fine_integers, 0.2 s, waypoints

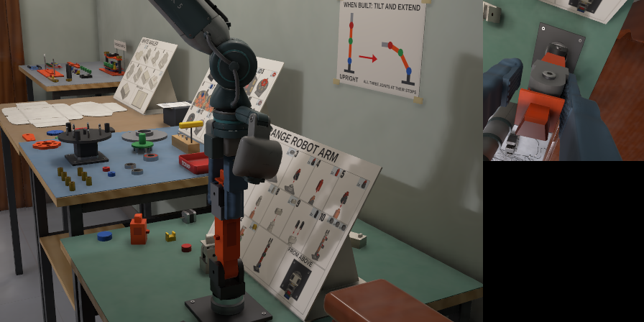R 642 -251 202, 0 1 -100, 1 -100 -1, 49. Base. Camera 212 -1135 567, 43 86 -27, 89 -45 0
64208,-25086,20179,-31342,-203,-54,4881,0,0,0

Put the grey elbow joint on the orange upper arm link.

64208,-25086,20979,-31331,-211,-102,4881,-82,43,2
